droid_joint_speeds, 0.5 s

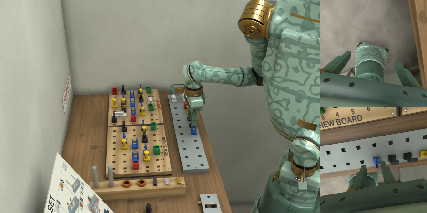R joints -30 -3 49 132 73 -133 60, 98 -431 890, 0 0 -100, -76 -65 0, 34. L joints 15 -3 -36 102 66 -149 99, 345 43 899, 0 0 -100, 0 -100 0, 110. Torso joints 440. Base. Camera 1315 165 1774, -73 -45 -52, -52 85 0

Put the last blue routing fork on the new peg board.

[-0.02, -0.11, -0.05, -0.24, -0.42, 0.51, -0.33, 0.69, 0.00, 0.00, 0.00, 0.00, 0.00, 0.00, 0.00, 0.00, 0.000, 0.000, 0.000, 0.000]
